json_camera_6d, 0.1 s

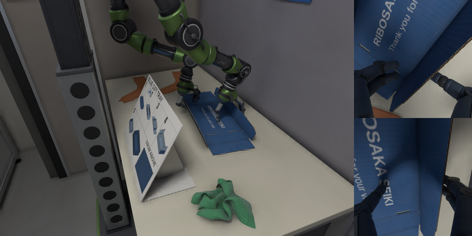R 260 -14 1120, 25 79 56, 94 -34 8, 103, tips 0 -63 145, 12 58 147, -12 58 146. L 68 -68 1201, 23 72 65, -74 57 -37, 49, tips 0 34 132, 12 -32 133, -12 -32 133. Base. Camera 625, -4 -85 -53
{"right": {"position": [0.260, -0.014, 1.120], "rotation": [-0.254, -0.508, 0.823, 0.936, -0.345, 0.076], "gripper": 0.103, "thumb": [0.000, -0.063, 0.145], "index": [0.012, 0.058, 0.147], "middle": [-0.012, 0.058, 0.146]}, "left": {"position": [0.068, -0.068, 1.201], "rotation": [0.636, 0.390, -0.666, -0.736, 0.568, -0.370], "gripper": 0.049, "thumb": [0.000, 0.034, 0.132], "index": [0.012, -0.032, 0.133], "middle": [-0.012, -0.032, 0.133]}, "base": [0.000, 0.000, 0.000]}

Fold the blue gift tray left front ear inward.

{"right": {"position": [0.259, -0.007, 1.122], "rotation": [-0.254, -0.506, 0.825, 0.928, -0.367, 0.060], "gripper": 0.103, "thumb": [0.000, -0.062, 0.146], "index": [0.012, 0.059, 0.147], "middle": [-0.012, 0.059, 0.147]}, "left": {"position": [0.059, -0.078, 1.206], "rotation": [0.649, 0.384, -0.657, -0.725, 0.573, -0.381], "gripper": 0.087, "thumb": [0.000, 0.057, 0.146], "index": [0.012, -0.053, 0.146], "middle": [-0.012, -0.053, 0.146]}, "base": [0.000, 0.000, 0.000]}
